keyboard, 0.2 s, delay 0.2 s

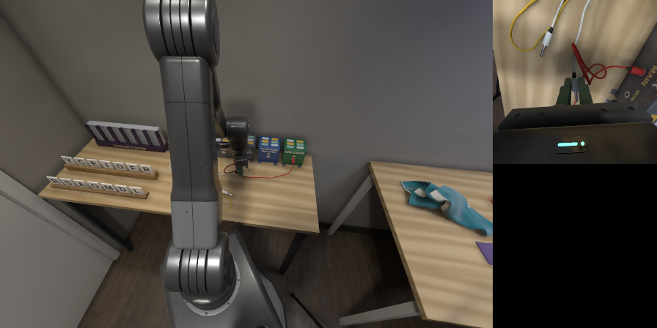R -27 645 533, 0 100 0, -20 0 98, 12. Camera 721, 0 75 66, 100 0 0

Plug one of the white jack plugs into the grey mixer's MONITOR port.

> d5 w14 q13 x12
